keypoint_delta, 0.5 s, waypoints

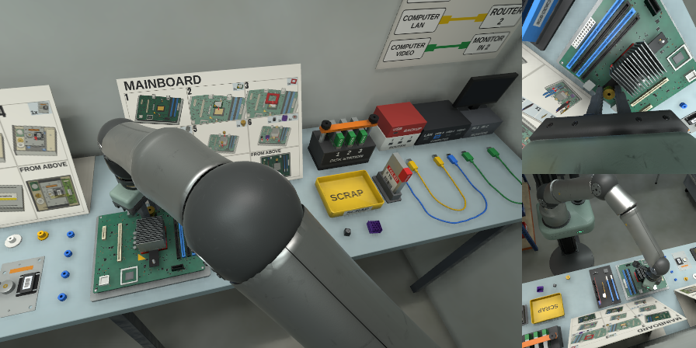R -213 616 380, 0 100 0, -44 0 -90, 21. Base. Camera 668, 5 78 63, 100 -6 0

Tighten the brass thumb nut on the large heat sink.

R500499499508500514492500488 B499500500
